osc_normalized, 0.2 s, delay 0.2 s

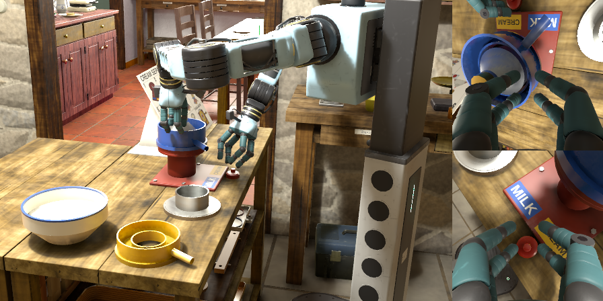R 343 120 60, 13 53 -84, 97 -24 1, 28, tips 18 -23 131, 19 22 131, -19 22 131, -19 -22 131. L 438 255 178, 13 -28 -95, -38 87 -31, 18, tips 19 17 131, 19 -17 131, -19 -17 131, -19 17 131. Base. Camera -511 1436 631, 52 -79 -33, -83 -56 2

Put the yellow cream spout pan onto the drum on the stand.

[0.000, 0.000, 0.000, 0.000, 0.000, 0.000, 0.49, 0.000, 0.000, 0.000, 0.000, 0.000, 0.000, 0.000, 0.000, 0.000, 0.000, 0.000, 0.000, 0.003, -0.003, 0.031, 0.000, 0.000, 0.000, 0.68, 0.000, 0.000, 0.000, 0.000, 0.000, 0.000, 0.000, 0.000, 0.000, 0.000, 0.000, 0.000, 0.000, 0.000, 0.000]
